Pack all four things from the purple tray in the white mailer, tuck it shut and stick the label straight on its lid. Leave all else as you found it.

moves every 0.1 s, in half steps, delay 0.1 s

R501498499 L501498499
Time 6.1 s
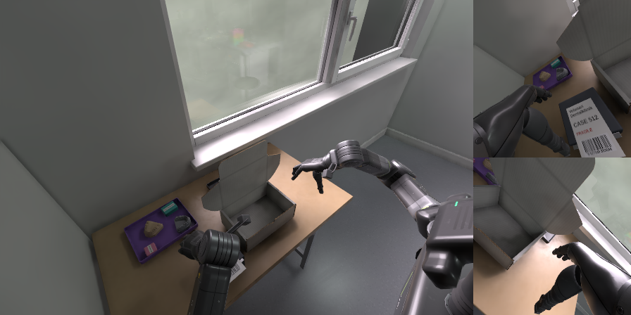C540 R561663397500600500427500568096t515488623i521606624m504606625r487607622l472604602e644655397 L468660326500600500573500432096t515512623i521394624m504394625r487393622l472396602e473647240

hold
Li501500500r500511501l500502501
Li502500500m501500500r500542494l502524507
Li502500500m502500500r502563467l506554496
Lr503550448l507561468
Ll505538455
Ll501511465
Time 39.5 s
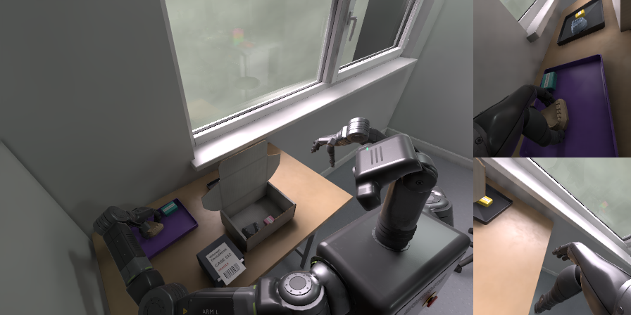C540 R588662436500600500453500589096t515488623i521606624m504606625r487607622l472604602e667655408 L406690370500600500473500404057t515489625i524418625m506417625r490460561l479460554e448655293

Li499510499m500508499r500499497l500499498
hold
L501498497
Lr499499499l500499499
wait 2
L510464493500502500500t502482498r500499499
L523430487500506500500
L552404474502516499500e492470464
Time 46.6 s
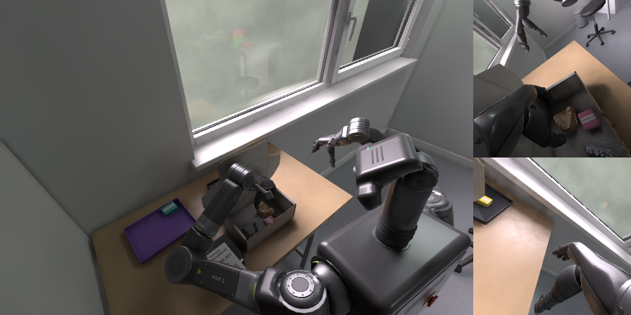C540 R588663436500600500453500589096t515488623i521606624m504606625r487607622l472604602e667655408 L517668386500600500427500432069t515496625i524411626m507411626r490459566l478460558e454656317

L402444415500518500500
L393456410500518500500l501501501
L388468413498516501500
L383476417497514499500
L379484423497510499500
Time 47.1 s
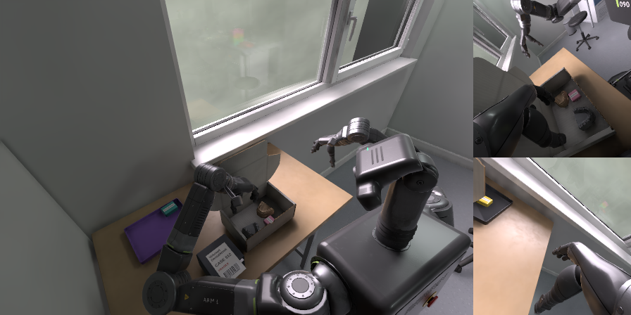C540 R588662436500600500453500589096t515488623i521606624m504606625r487607622l472604602e667655408 L496657369500600501419500441069t515496625i524411626m507411626r490459566l479461560e448652299

L376490427500508500500e496476405
L374494430498506501500e500474414
L368498442501504502500i500499500
L364504461502502504500
L366514495506498508500m500499500
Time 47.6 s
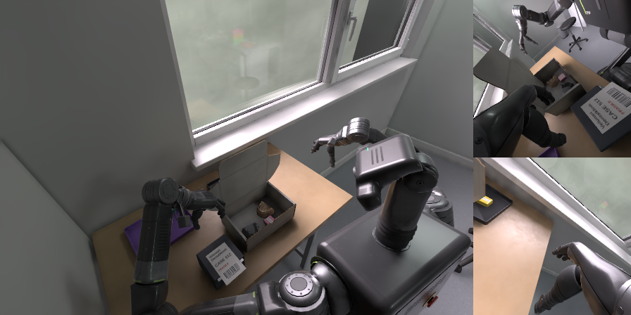C540 R588662436500600500453500589096t515488623i521606624m504606625r487607622l472604602e667655408 L466655353500600501415501447070t515496625i524411626m507411626r490460566l479461560e447646277

L375522535509494511500
L389526570514490511500t500501500
L405530594515488513500
L416532604516486515500
L422536608516484517500
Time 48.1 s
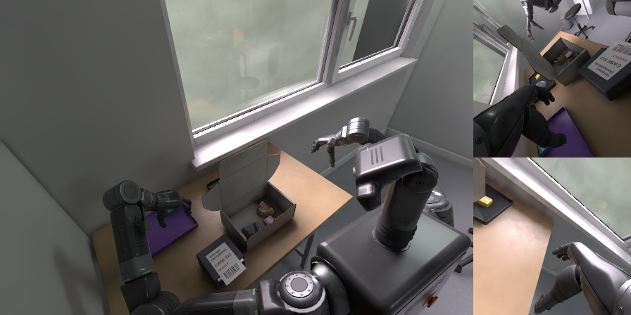C540 R588663436500600500454500589096t515488623i521606624m504606625r487607622l472604602e667655408 L437660362494599510418501442071t515496625i524411626m507410626r490460566l479461560e447648286

L431540604516484515500i500499500
L438548601516484515500e509504568
L452552588514486516500
L463550574513488514500
L477540555509492511500
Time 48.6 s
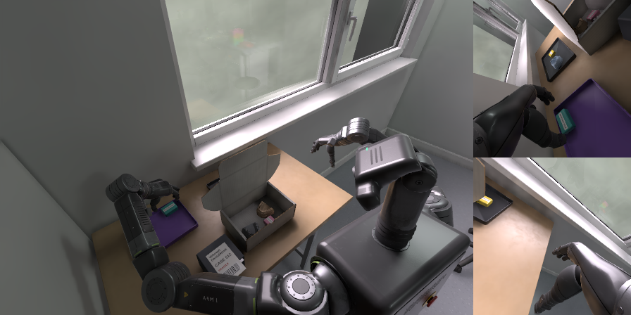C540 R588663436500600500453500589096t515488623i521606624m504606625r487607622l472604602e667656408 L421670386483596520426500433071t515496625i524410626m507410626r490460566l479461560e449650304

L489522529
hold
L503500501
hold
hold
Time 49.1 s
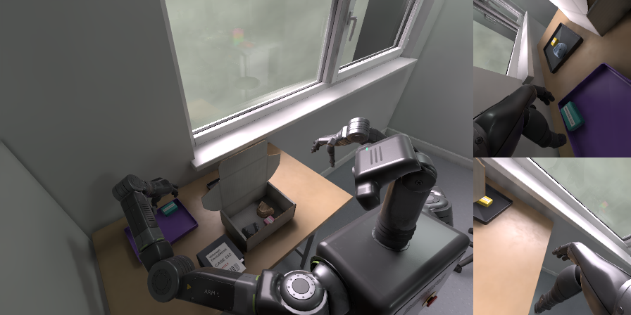C540 R588662436500600500453500589096t515488623i521606624m504606625r487607622l472604602e667655408 L418675393478595523428500431072t515496625i524410626m507410626r490460566l479461560e450651308

hold
hold
L504498500
hold
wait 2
L502518499
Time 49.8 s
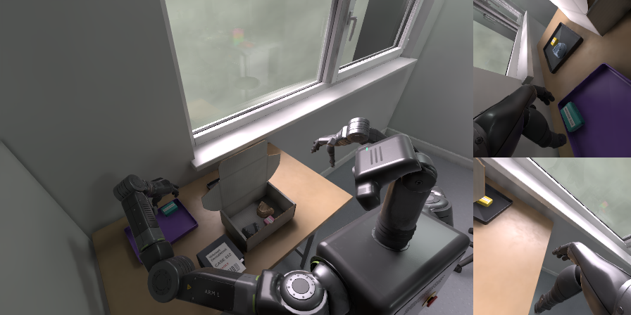C540 R588662436500600500453500589096t515488623i521606624m504606625r487607622l472604602e667656408 L418675394477595523428500431072t515496625i524410626m507410626r490460566l479461560e450652308

L502540499500498500500
L502552499
L501546497
L502540499
L502536499
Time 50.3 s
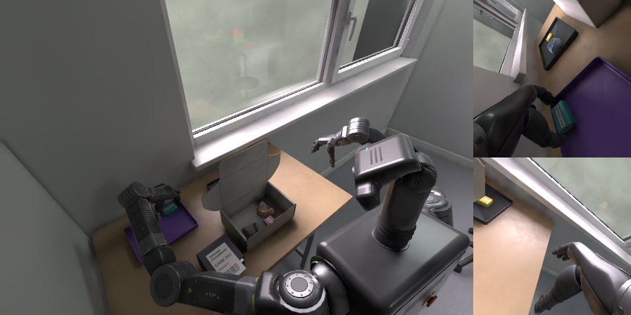C540 R588663436500600500453500589096t515488623i521606624m504606625r487607622l472604602e667656408 L418685394477595523429500430072t515496625i524410626m507410626r490460566l479461560e451656307

L502522499
hold
hold
Lt500499500i500502500m500503500
Lt500493500i500508500m500508500
Lt500490500i500511500m500512500
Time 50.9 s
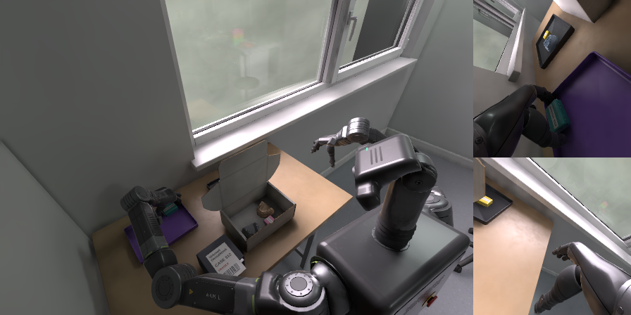C540 R588662436500600500453500589096t515488623i521606624m504606625r487607622l472604602e667656408 L418689394477595523429500430070t515496625i524411626m507412626r490460566l479461560e451658306

Lt500490500i500511500m500512500
Lt500501500i500506500m500501500
Lt500495500i499500500m499502499r500500499l500500499
Lt501486499i499502499m499504498r500500497l500500497
Lt501481498i499505499m500507498l501500497
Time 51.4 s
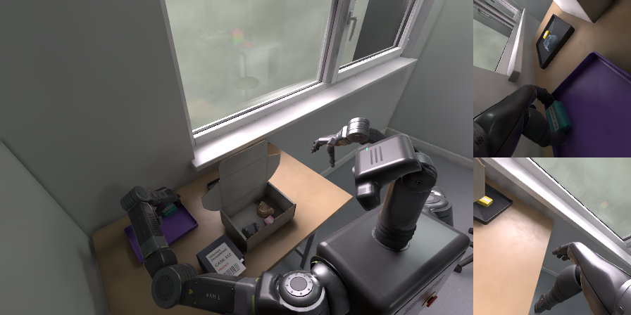C540 R588662436500600500453500589096t515488623i521606624m504606625r487607622l472604602e667656408 L418689394477595523429500430058t515492625i524420626m507419626r490460566l479461560e451658306

L502498499r500500497
Lt500482498i500510499m500511498r500500497l501499497
Lt500483498
Lr500500497l500500498
Lr500500497l500500498
hold
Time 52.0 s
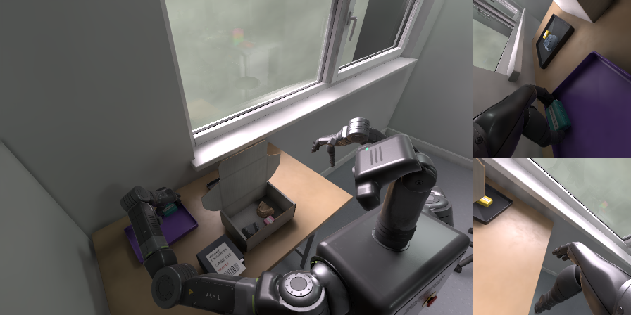C540 R588662436500600500453500589096t515488623i521606624m504606625r487607622l472604602e667656408 L418689394477595523429500430055t515489625i524419625m506420625r491460559l479461554e451658306

L501480497r500499497l500499498
L502448495
L509418481500502500500
L522404461497506497500r499499499l500499499
L537406437492510493500
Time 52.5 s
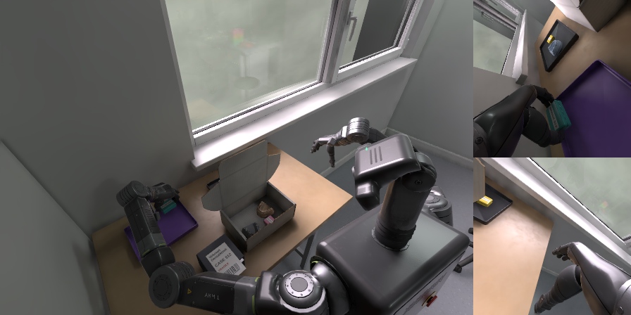C540 R588662436500600500453500589096t515488623i521606624m504606625r487607622l472604602e667655408 L419677390478595523428500431055t515489625i524420625m506420625r490459557l479459552e450654305

L552414417488514488500e486468451
L562426401485516487500r500498499
L568436394483518488500
L572448392483518488500
L575458391485516487500
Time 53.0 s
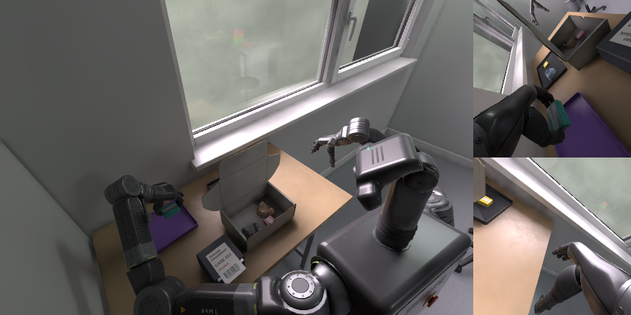C540 R588662436500600500453500589096t515488623i521606624m504606625r487607622l472604602e667655408 L432661370487598515420499440055t515489625i524420625m506420625r490457556l478459551e447649293

L584470396485514487500
L596478401487512491500e506484407
L611488430e508478417
L625496471499502498500e508482437
L635504515504498500500e503496479
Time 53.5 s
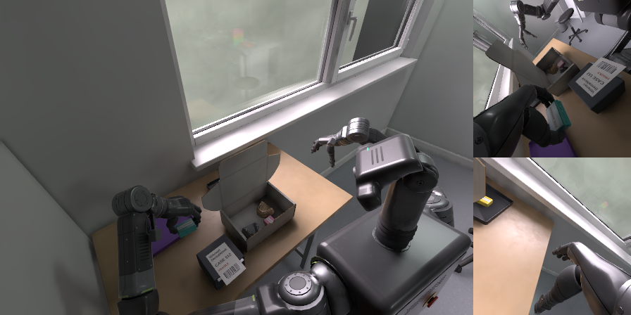C540 R588662436500600500453500589096t515488623i521606624m504606625r487607622l472604602e667655408 L453656349494600507415498447055t515490625i524420625m506420625r490457556l478459551e448646273

L630510548510494502500
L621514568513490505500
L613518578515488509500
L605520581518486510500
L593520583518486510500
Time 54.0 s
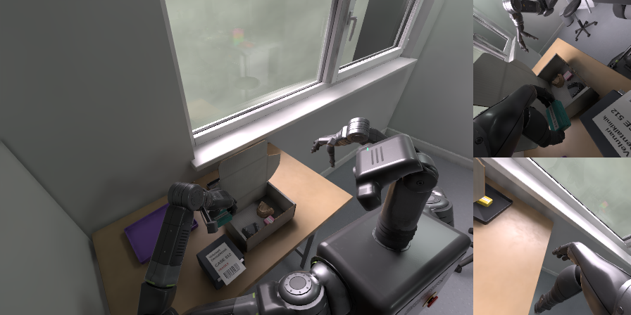C540 R588662436500600500454500589096t515488623i521606624m504606625r487607622l472604602e666655408 L481659362487598514419498441055t515490625i524420625m506420625r490457556l478459551e447648278

L580520578518486510500
L566520571516488510500
L546514552512490508500
L526506528
hold
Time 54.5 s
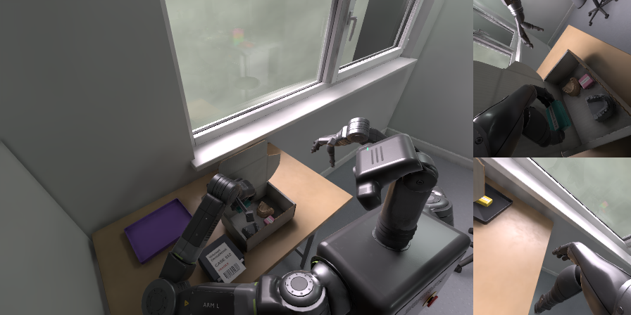C540 R588663436500600500453500589096t515488623i521606624m504606625r487607622l472604602e667655408 L497664378478595523425499433055t515490625i524420625m506420625r490457556l478459551e449655297

hold
hold
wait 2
L499498498
L499500498
hold
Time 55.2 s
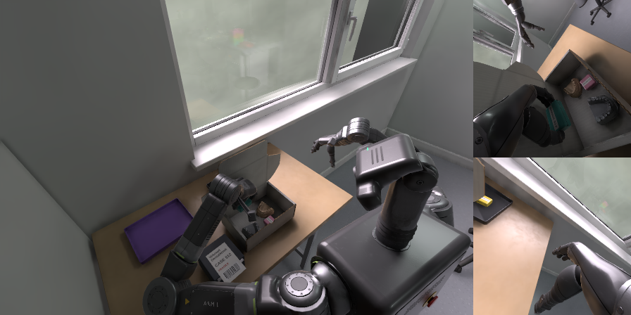C540 R588663436500600500454500589096t515488623i521606624m504606625r487607622l472604602e667655408 L497664379478595524426500433055t515490625i524420625m506420625r490457556l478459551e449655298

L499498498
hold
hold
L501528497
L501558497
L501580497
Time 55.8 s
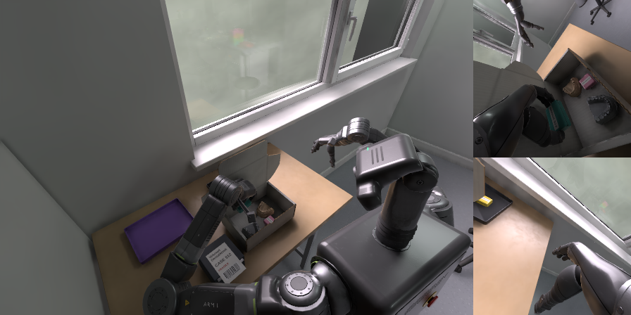C540 R588663436500600500453500589096t515488623i521606624m504606625r487607622l472604602e667655408 L497667379478595524426500433055t515490625i524420625m506420625r490457556l478459551e449656297

L499580498
L501578497
L501570497
L501554497
L500536500
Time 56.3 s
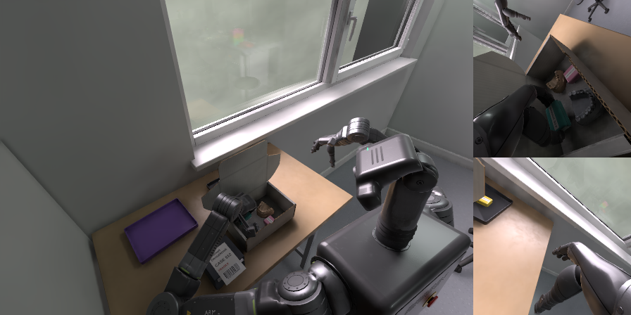C540 R588663436500600500453500589096t515488623i521606624m504606625r487607622l472604602e667655408 L497687379478595524425500433055t515490625i524420625m506420625r490457556l478459551e451664289

L500516500
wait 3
L501498497
Lt500486499i499506500m500507499
Lt500495500i500502500m500503500
Lt500501500i500499500m500499500
Lt500501500i500499500m500499500
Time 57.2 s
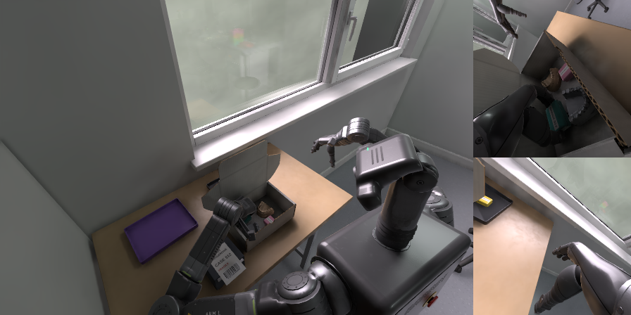C540 R588663436500600500453500589096t515488623i521606624m504606625r487607622l472604602e667655408 L497689379478595524425500433057t515491625i524419625m507419626r490457556l478459551e451665288

Lt500502500i500498500m500498500
Lt500502500i500498500m500498500
Lt500505500i500495500m500494500r500501501l500501501
Lt500503500i500495500r500501502l501502503
Lt500501500r500502506l500502505
Lr500501504
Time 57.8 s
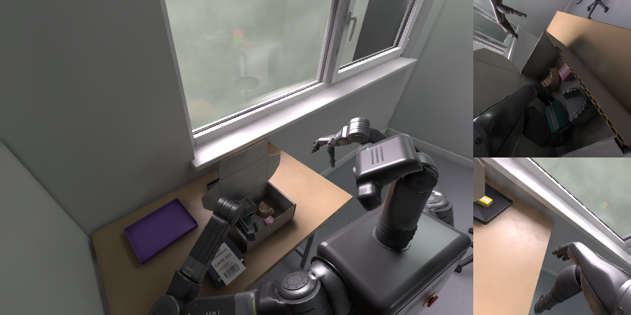C540 R588663436500600500453500589096t515488623i521606624m504606625r487607622l472604602e667655408 L497689379478595524426500433068t515495625i524413625m507412626r490458559l479461554e451665288

L501492497t500499500r500501506
L501468497r500501505l501500502
L502438499r500501503
L500408500r500500502l501500502e490464531
L501396497l500500502e488456536
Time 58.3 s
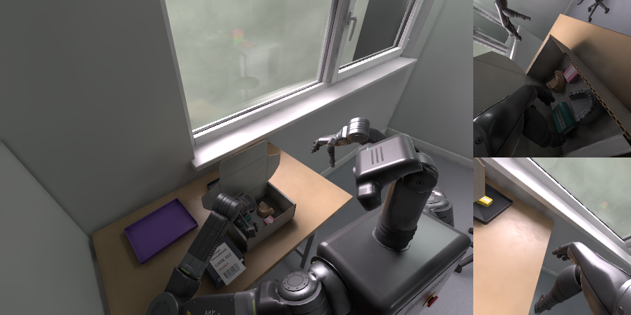C540 R588662436500600500453500589096t515488623i521606624m504606625r487607622l472604602e667655408 L497680379478595524425500433068t515494625i524412625m507412626r490460565l479461558e450661292

L507392490
L515402480
L527432463
L537468450
L528492461
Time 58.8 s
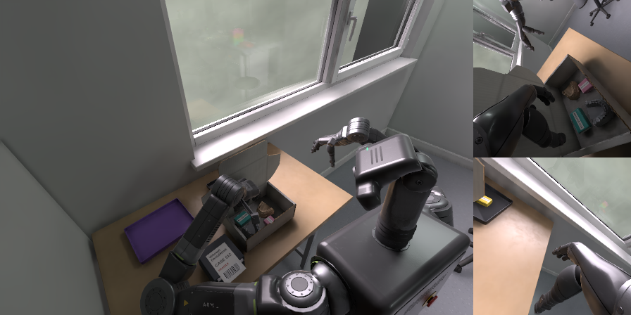C540 R588663436500600500453500589096t515488623i521606624m504606625r487607622l472604602e666656408 L501661373478594525426500433068t515494625i524412625m507412626r490459566l479461559e448653296

hold
L503498497
hold
hold
R501494497 L501494497
